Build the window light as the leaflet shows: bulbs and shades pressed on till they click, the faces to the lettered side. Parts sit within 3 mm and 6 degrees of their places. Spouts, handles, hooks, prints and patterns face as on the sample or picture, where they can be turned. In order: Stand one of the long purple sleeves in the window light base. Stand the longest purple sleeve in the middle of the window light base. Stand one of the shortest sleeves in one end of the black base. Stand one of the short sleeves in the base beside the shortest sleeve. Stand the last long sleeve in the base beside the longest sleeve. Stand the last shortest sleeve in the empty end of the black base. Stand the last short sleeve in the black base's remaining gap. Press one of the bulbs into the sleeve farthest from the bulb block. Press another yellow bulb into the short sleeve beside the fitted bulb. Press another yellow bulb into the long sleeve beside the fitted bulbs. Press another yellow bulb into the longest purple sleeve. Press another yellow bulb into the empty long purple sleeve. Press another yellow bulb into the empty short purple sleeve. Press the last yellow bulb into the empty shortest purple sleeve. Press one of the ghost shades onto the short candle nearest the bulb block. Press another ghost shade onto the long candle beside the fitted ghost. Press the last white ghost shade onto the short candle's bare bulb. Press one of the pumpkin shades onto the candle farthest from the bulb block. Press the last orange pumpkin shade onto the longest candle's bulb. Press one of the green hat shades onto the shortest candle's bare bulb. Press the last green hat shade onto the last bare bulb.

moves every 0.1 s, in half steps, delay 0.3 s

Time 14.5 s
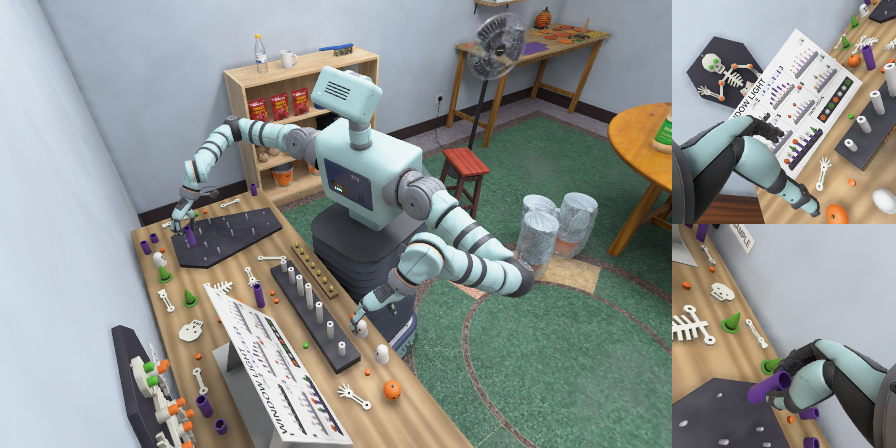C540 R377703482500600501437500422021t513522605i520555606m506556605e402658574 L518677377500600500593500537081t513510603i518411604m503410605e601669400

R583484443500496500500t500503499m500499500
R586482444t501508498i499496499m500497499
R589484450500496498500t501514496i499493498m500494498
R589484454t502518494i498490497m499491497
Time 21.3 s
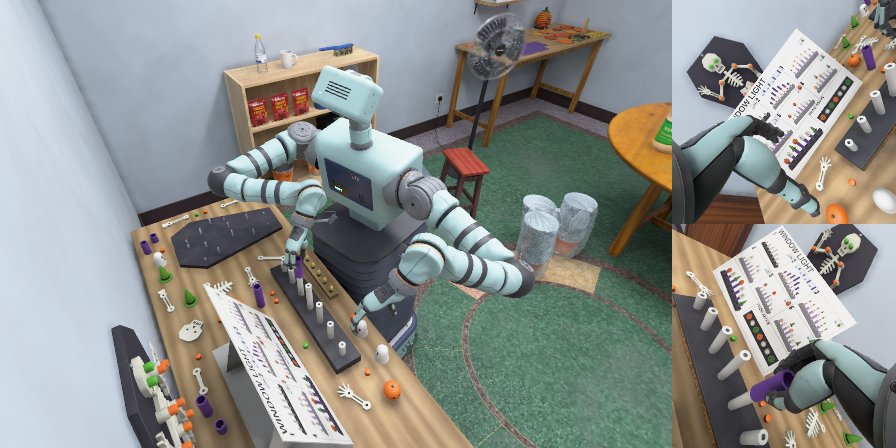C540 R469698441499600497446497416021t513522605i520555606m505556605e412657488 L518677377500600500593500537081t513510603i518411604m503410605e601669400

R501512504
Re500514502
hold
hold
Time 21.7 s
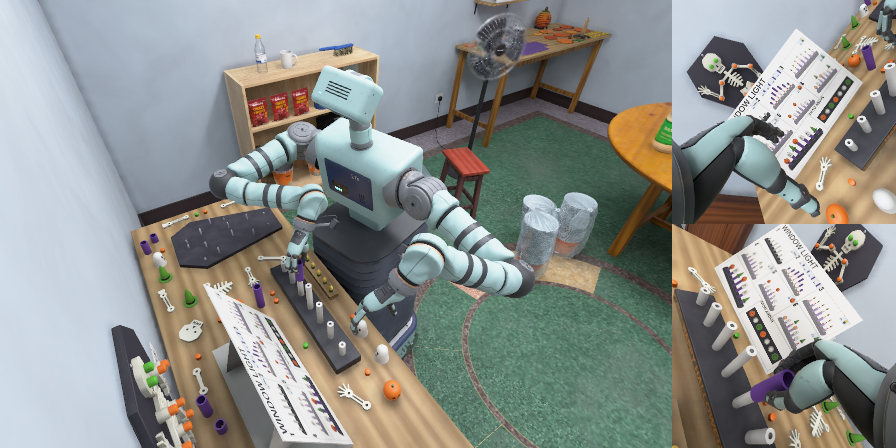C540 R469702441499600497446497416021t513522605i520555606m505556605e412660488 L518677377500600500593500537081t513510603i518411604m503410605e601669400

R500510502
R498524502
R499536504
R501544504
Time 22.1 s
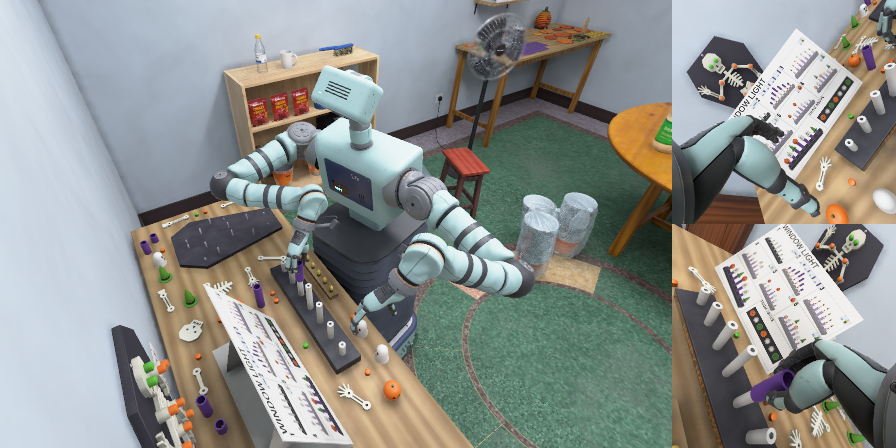C540 R469703441499600497446497416021t513522605i520555606m505556605e413662489 L518677377500600500593500537081t513510603i518411604m503410605e601669400

R500546502
R500544502500500500500e504548513
R501538504
R501530504
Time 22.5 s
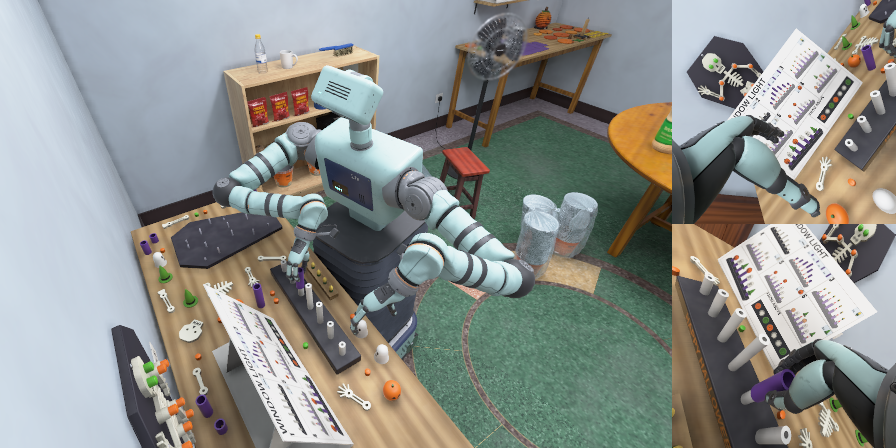C540 R469712441499600498446497416021t512522605i520555606m505556605e413670491 L518677377500600500593500537081t513510603i518411604m503410605e601669400

R500520502
R500510502
R501504504
hold
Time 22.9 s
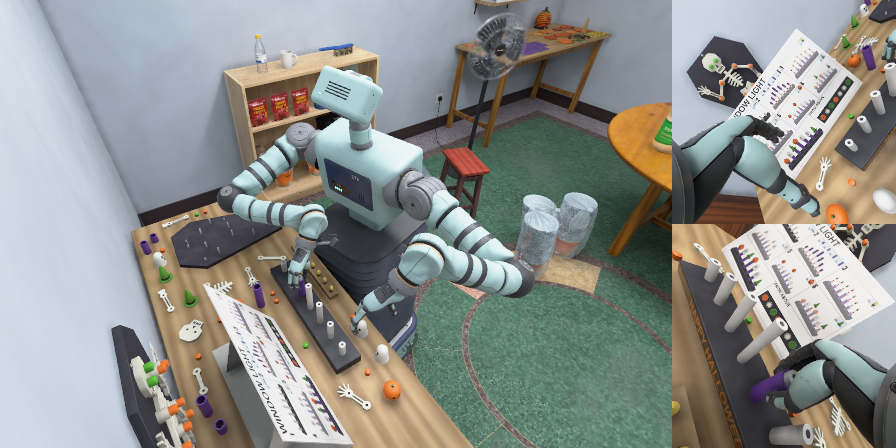C540 R469720441499600498446497416021t512522605i520555606m505556605e414677493 L518677377500600500593500537081t513510603i518411604m503410605e601669400

hold
hold
Rt500501500i500499500m500499500
R501496504t500501500i500499500m500499500
R500494502t500499500i500501500m500501500
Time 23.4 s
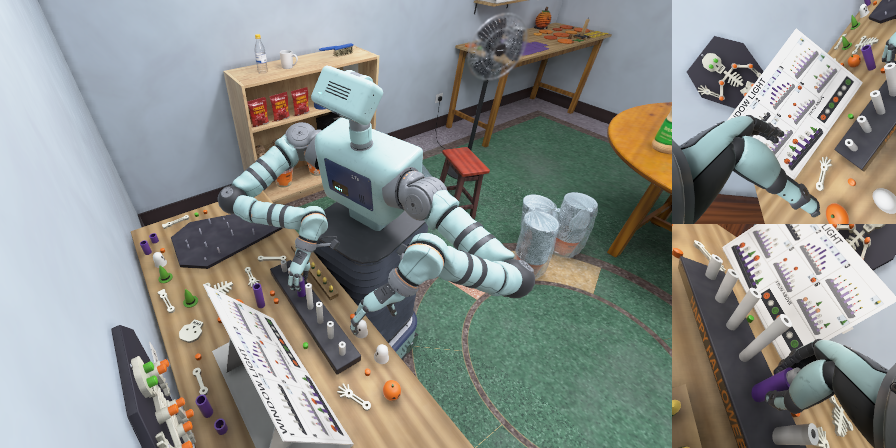C540 R469721441499600498446497416021t512522605i520555606m505556605e414677493 L518677377500600500593500537081t513510603i518411604m503410605e601669400

R500494502t500498500i500502500m500502500
Rt500497500i500503500m500503500
R501494504t500497500i500503500m500503500
Rt500492500i500508500m500508500
R500492502t500488500i500513500m500512500
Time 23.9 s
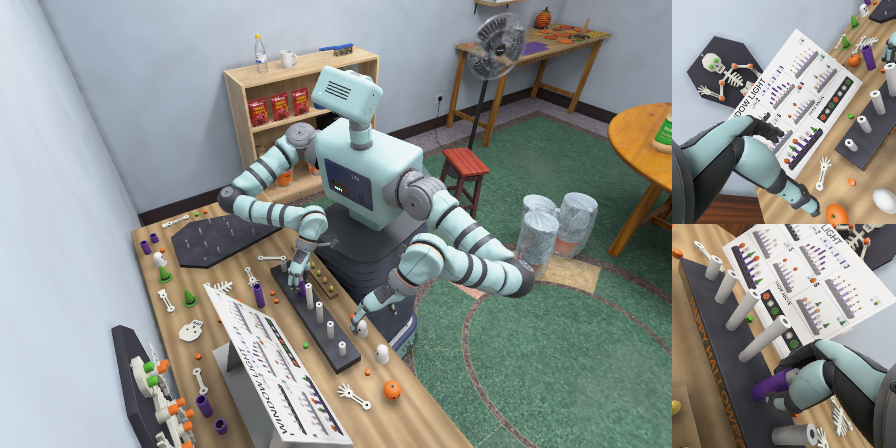C540 R469720441499600498446497416024t512521605i520557606m505558606e414677493 L518677377500600500593500537081t513510603i518411604m503410605e601669400

R498484502502500500500
R498474502504500497500
R498458502
R496444501500498500500
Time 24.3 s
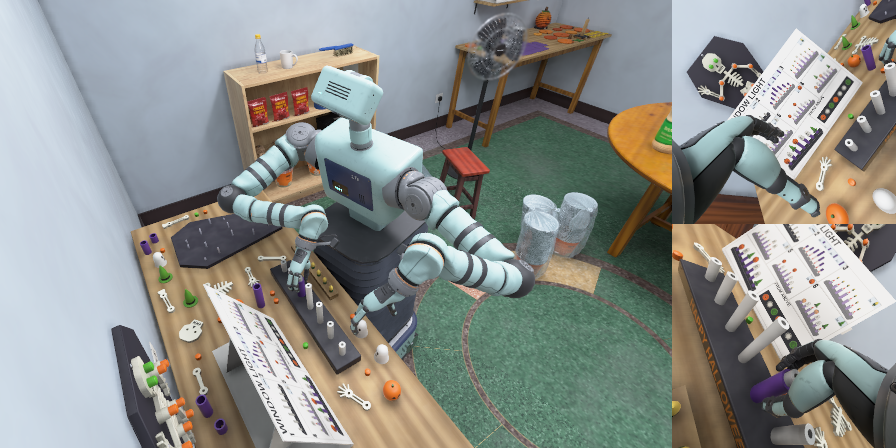C540 R469719441499600498446498416046t512510605i520569606m505569606e414676492 L518677377500600500593500537081t513510603i518411604m503410605e601669400

R473446499500494500500
R446458493500492500500
R423476491500490500500
R413490489500488500500e462524574
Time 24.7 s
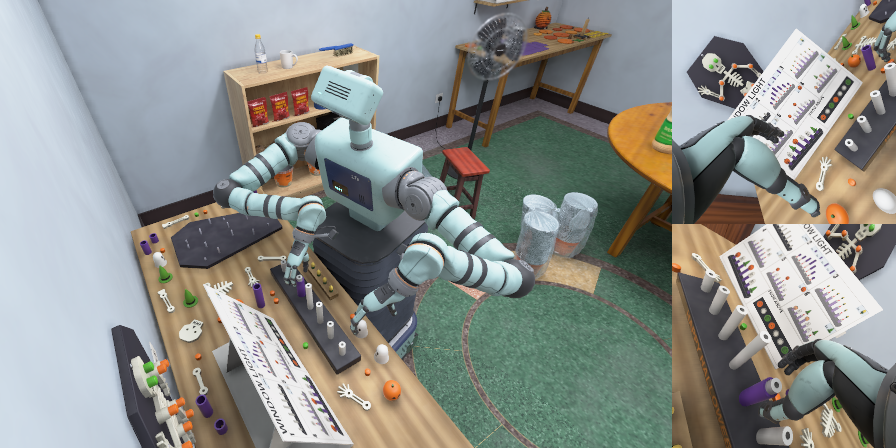C540 R466709440500600499447499415051t512508605i520571606m505571606e411668493 L518677377500600500593500537081t513510603i518411604m503410605e601669400

R410496487500488500500
R415500489500488502500
R429508490498488502500
R446516491498490500500
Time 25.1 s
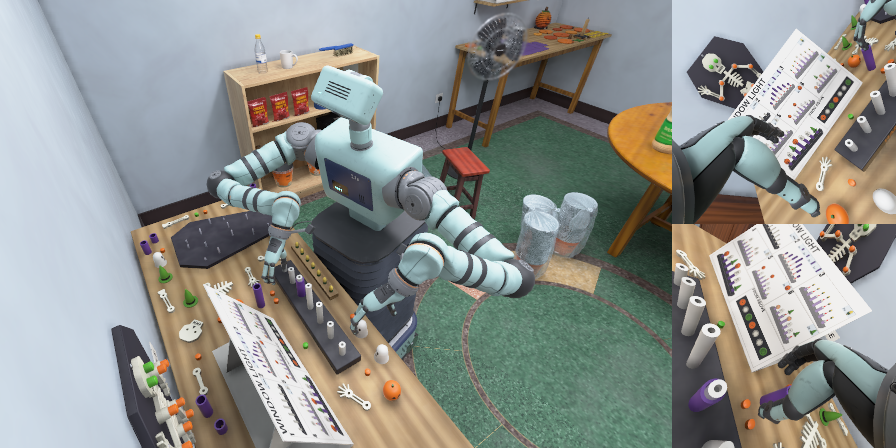C540 R448706437500600500455500411051t512508605i520571606m505571606e402671508 L518677377500600500593500537081t513510603i518411604m503410605e601669400

R469522497
R490524502
R498514502
R500504502
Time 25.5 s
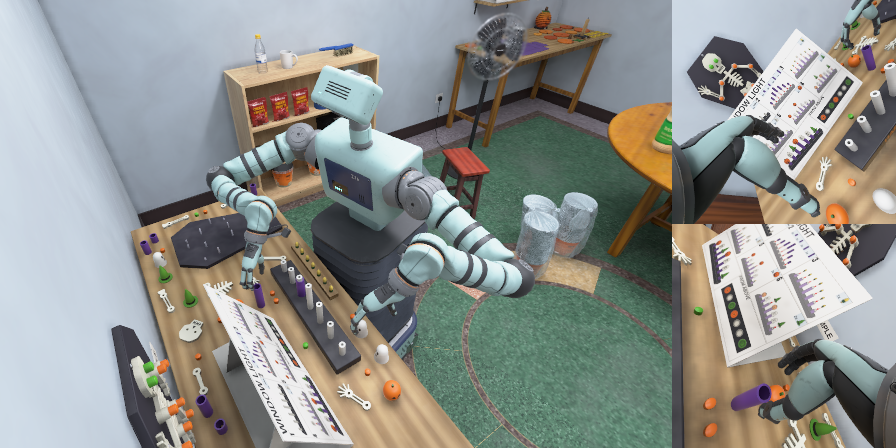C540 R436709435500600500461500408051t512508605i520571606m505571606e400674516 L518677377500600500593500537081t513510603i518411604m503410605e601669400

hold
hold
hold
hold
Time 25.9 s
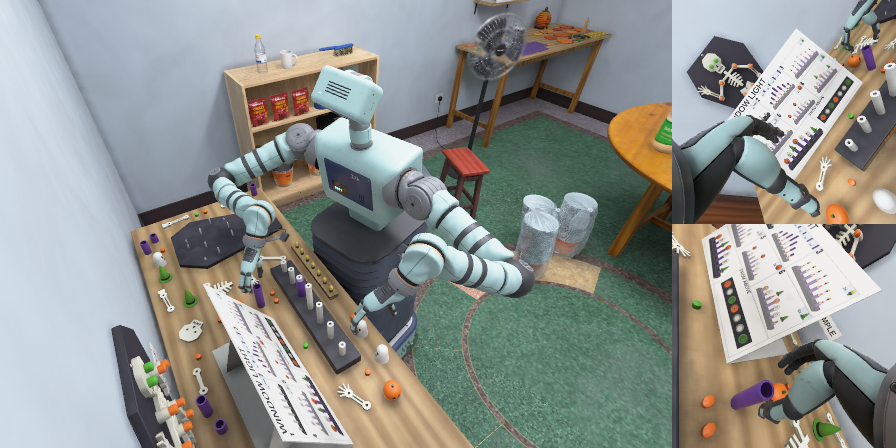C540 R436712435500600499461499408051t512508605i520571606m505571606e400675517 L518677377500600500593500537081t513510603i518411604m503410605e601669400

hold
R503510504t501504500i500496500m500494500
R503522506502498500500t501510500i500490500m500488500
R501530506t500511500i500489500m500487500
R501532504500500500500t500511499i500489499m500494499
R501522504t500504499m500495499
R501512504t500504500i500496500
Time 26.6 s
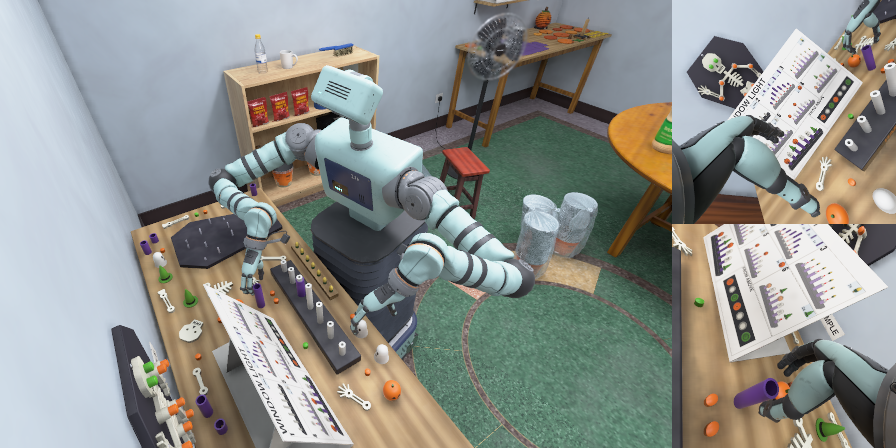C540 R436715435500600500462500408038t513513605i520565606m505563606e401678518 L518677377500600500593500537081t513510603i518411604m503410605e601669400

Rt500499500i499500500m500499500
Rt500505499i499498499m500498499
Rt500502500i500499500m500499500
Rt500505499i500497500m500498500
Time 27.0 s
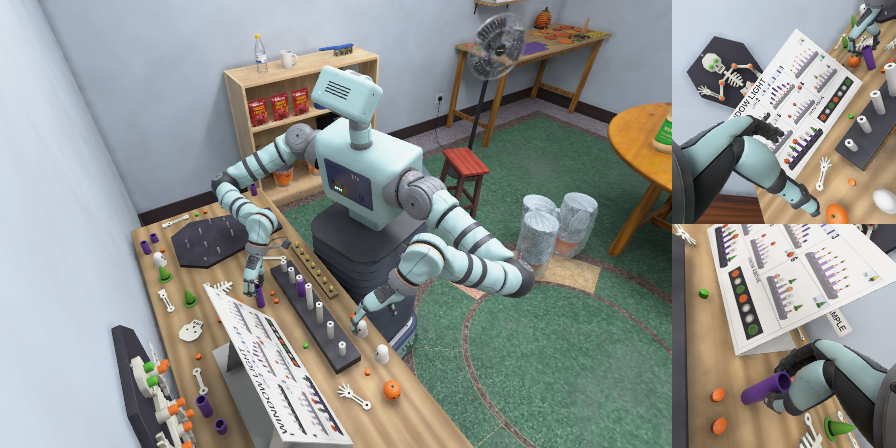C540 R436720436500600500461500408024t513520604i520557605m505557605e402681518 L518677377500600500593500537081t513510603i518411604m503410605e601669400

Rt501511498i500494499m500496499
Rt501515496i499492498m500494498
R500494502m500494498
R500482502i499492498m500493498
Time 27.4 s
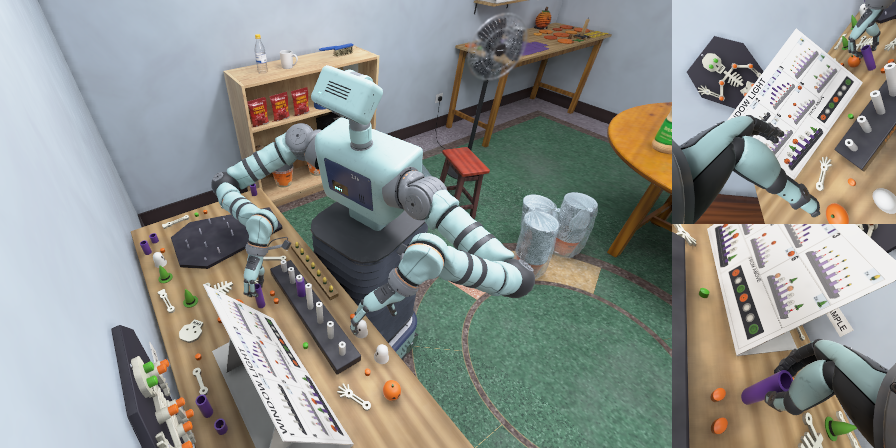C540 R436720436500600500461500408021t513522604i520556605m505556605e402680518 L518677377500600500593500537081t513510603i518411604m503410605e601669400

R500466502t501510497i499493498m500495498
R507450503500498500500t501507498i499495499m500496499
R514438500500494500500t501505499i499496499m500497499
R534434496500492500500t501504499i499497499m500498499
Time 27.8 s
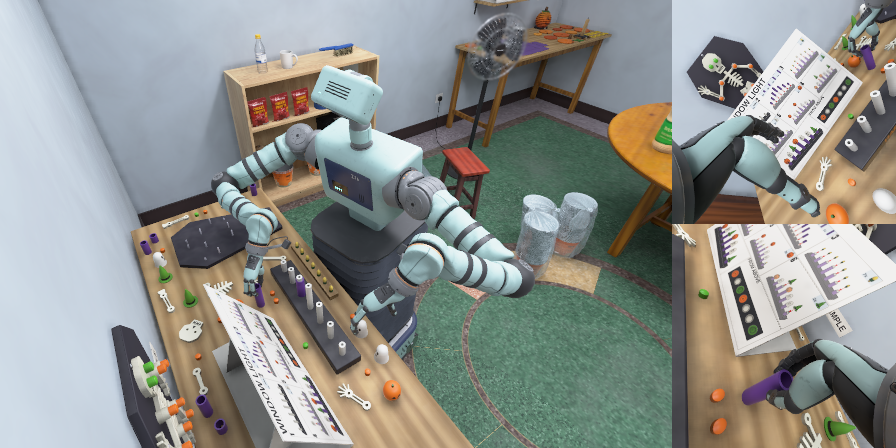C540 R436718435500600500461500408018t513524604i520555605m505555605e401678518 L518677377500600500593500537081t513510603i518411604m503410605e601669400

R554432493500492500500t501503500m500499500
R567436488500492500500i500498500
R575442487500492500500
R577444489500492500500t500503499
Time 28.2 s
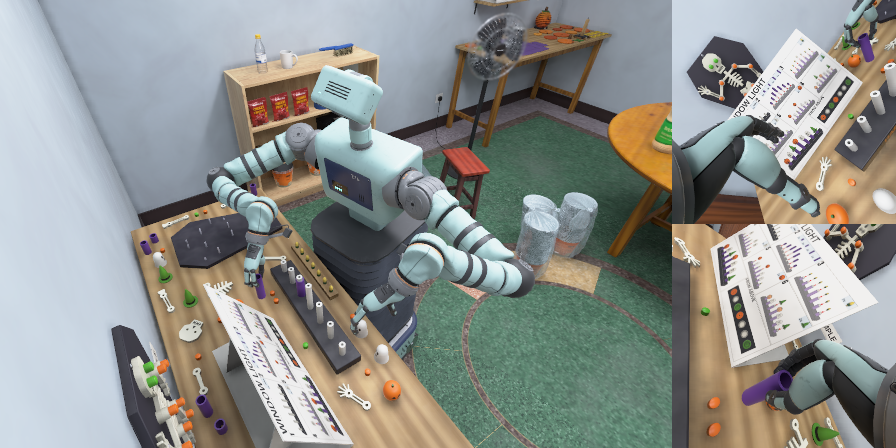C540 R441705435500600500466500406020t513523604i520555605m505555605e401670511 L518677377500600500593500537081t513510603i518411604m503410605e601669400

R577442489500492500500
R575444489500492498500t500502499
R573448489500492498500
R567458490500492500500t500502500i499499499m500499500
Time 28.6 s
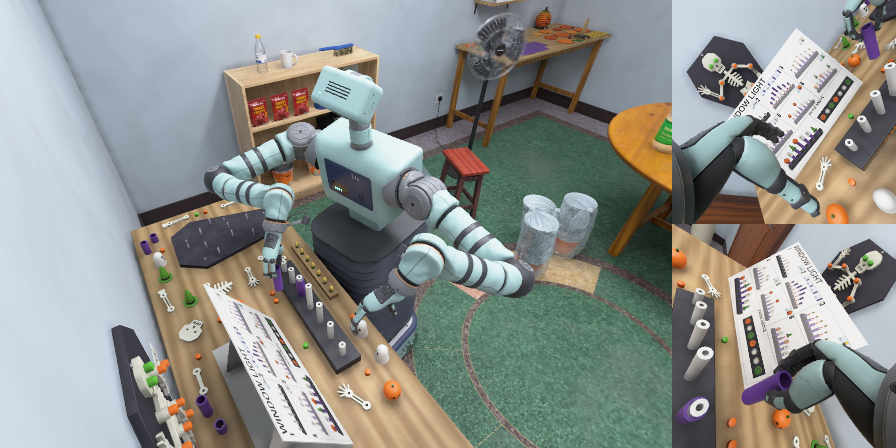C540 R458692431499600500471500404020t513522605i520555606m506555605e406659496 L518677377500600500593500538081t513510603i518411604m503410605e601669400

R556474492500494500500m499500500
R534498496t500502500e521506478
R512516500
R501512504498498498500t501504499i500498500m501499499
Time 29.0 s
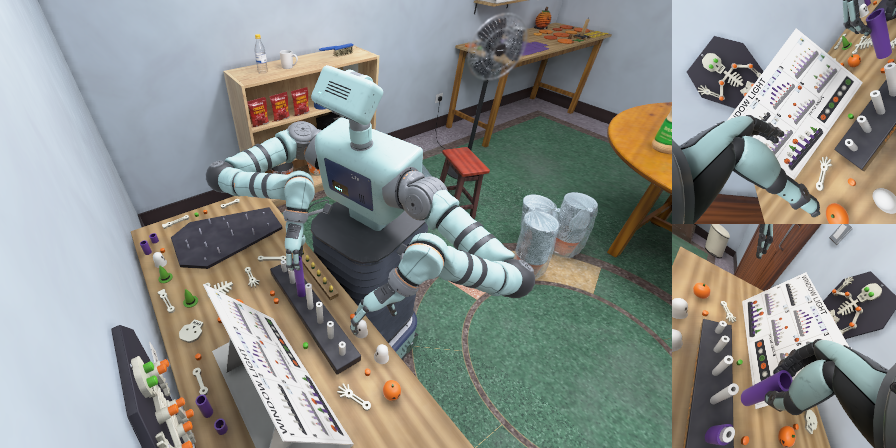C540 R473683428499600500477500403021t513522604i520555605m505555605e415650485 L518677377500600500593500537081t513510603i518411604m503410605e601669400

R499502504t501506499i500497500m501498499
Ri500496499
Rt500506499
Rt500503499i500497499
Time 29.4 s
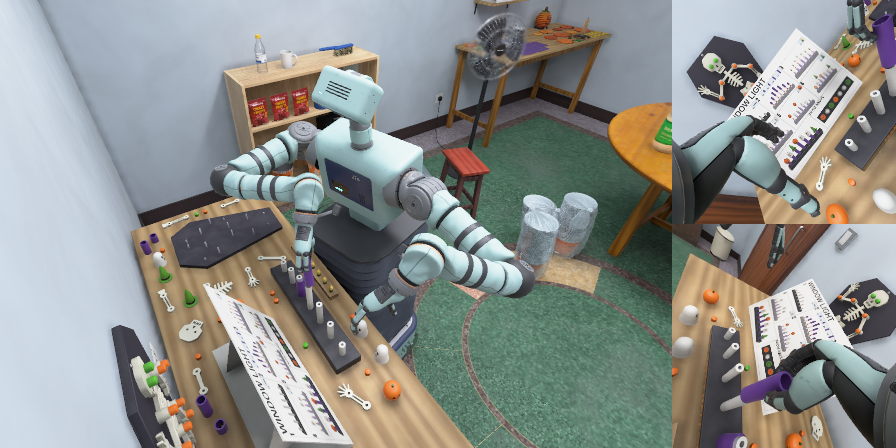C540 R476685428500600500478500402021t513522604i520556605m505555605e415653485 L518677377500600500593500537081t513510603i518411604m503410605e601669400

Rm500499500
Rt500502500i499498500
hold
Rt500505499
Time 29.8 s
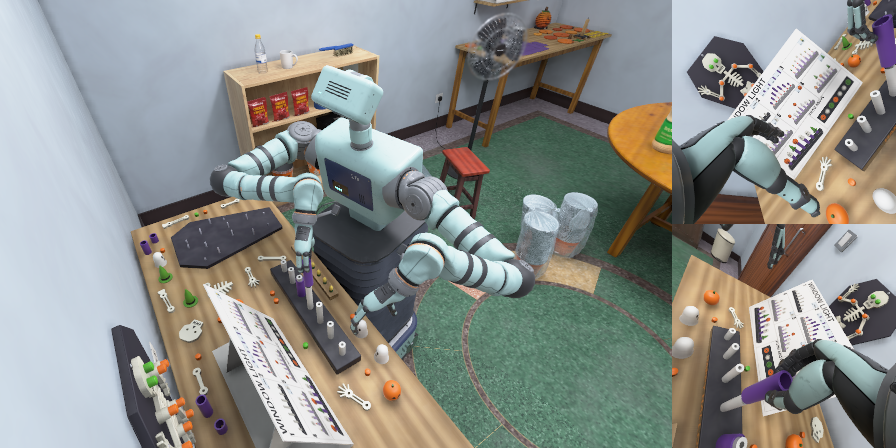C540 R476685428500600500478500402020t513522604i520555605m506555605e415653485 L518677377500600500593500537081t513510603i518411604m503410605e601669400

Rt500504499
Rt500503499
R501498504
R501502504500500502500t501502500
